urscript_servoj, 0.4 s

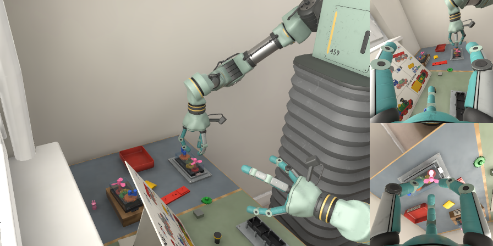R joints 39 30 -46 94 93 -127 49, 484 -210 108, 0 0 -100, 79 61 0, 37, tips 0 -27 147, 22 13 147, -22 13 147. L joints 37 58 -74 97 1 35 136, 483 156 232, 44 -90 -7, -87 -44 23, 142, tips 0 82 147, 71 -41 147, -71 -41 147. Torso joints 447. Base. Camera 895 666 723, -34 -81 -47, -92 38 1
servoj([0.6800, 0.5241, -0.8078, 1.6388, 1.6155, -2.2089, 0.8636]) # right
rq_move(189) # right
set_thumb([0.000, -0.027, 0.147]) # right
set_index([0.022, 0.013, 0.147]) # right
set_middle([-0.022, 0.013, 0.147]) # right
servoj([0.6472, 1.0160, -1.2890, 1.6940, 0.0254, 0.6068, 2.3774]) # left
rq_move(0) # left
set_thumb([0.000, 0.082, 0.147]) # left
set_index([0.071, -0.041, 0.147]) # left
set_middle([-0.071, -0.041, 0.147]) # left
set_torso([0.447])
set_base([0.000, 0.000, 0.0000])

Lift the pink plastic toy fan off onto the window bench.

servoj([0.6564, 0.5097, -0.7983, 1.6078, 1.5604, -2.1681, 0.8136]) # right
rq_move(232) # right
set_thumb([0.000, -0.019, 0.145]) # right
set_index([0.014, 0.008, 0.144]) # right
set_middle([-0.014, 0.008, 0.144]) # right
set_base([0.000, 0.000, 0.0001])
